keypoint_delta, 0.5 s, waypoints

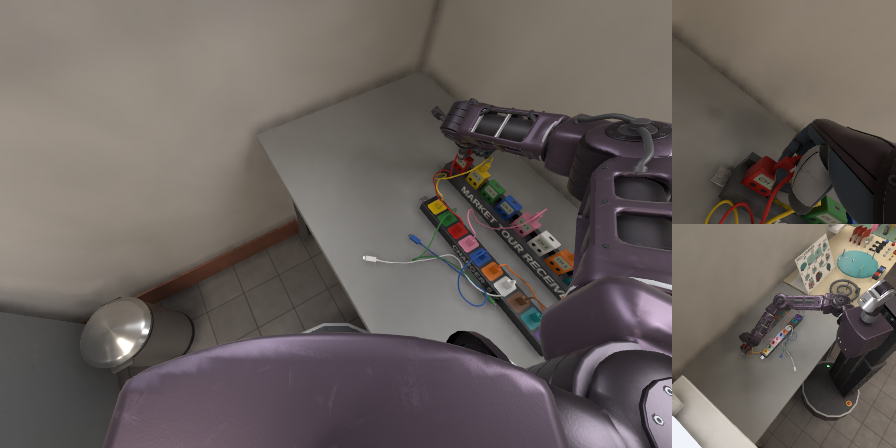R 345 541 475, 9 99 6, 92 -11 39, 0, tips 13 27 91, 16 43 93, 5 38 53, -8 36 47, -18 35 43. Base. Head 0 63. Camera 1434, 0 89 45, 100 0 0

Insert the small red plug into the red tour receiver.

R501503500485502494511499505t502492500i498516498m500500508r500498507l501498507 B500500500 E501500
